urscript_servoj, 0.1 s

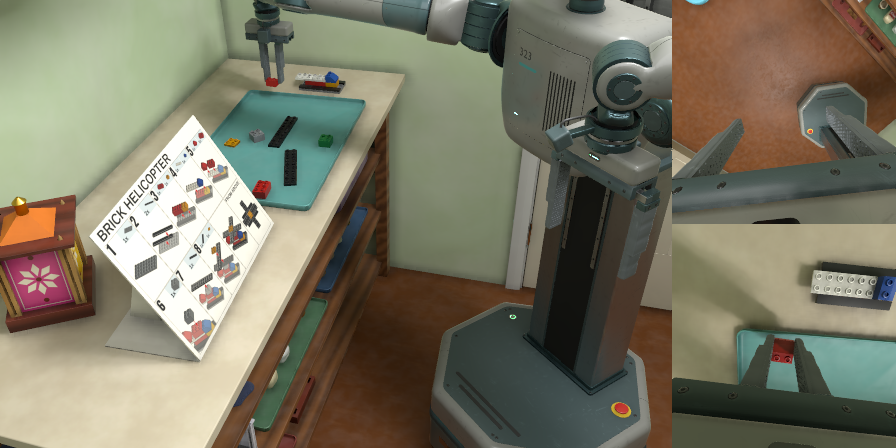R joints 101 45 107 65 72 72 34, 291 -885 865, 0 0 -100, -64 77 0, 31. L joints -6 127 20 132 125 -74 46, 381 356 1106, 0 0 -100, 0 -100 0, 128. Torso joints 663. Base. Camera 1078 884 1757, -38 -71 -60, -86 51 -5
servoj([1.7597, 0.7870, 1.8605, 1.1353, 1.2621, 1.2503, 0.5968]) # right
rq_move(194) # right
servoj([-0.1107, 2.2124, 0.3550, 2.3081, 2.1875, -1.2940, 0.8045]) # left
rq_move(0) # left
set_torso([0.663])
set_base([0.000, 0.000, 0.0000])

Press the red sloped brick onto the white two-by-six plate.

servoj([1.7580, 0.7983, 1.8354, 1.1468, 1.2791, 1.2675, 0.7673]) # right
rq_move(254) # right
set_base([0.000, 0.000, 0.0002])
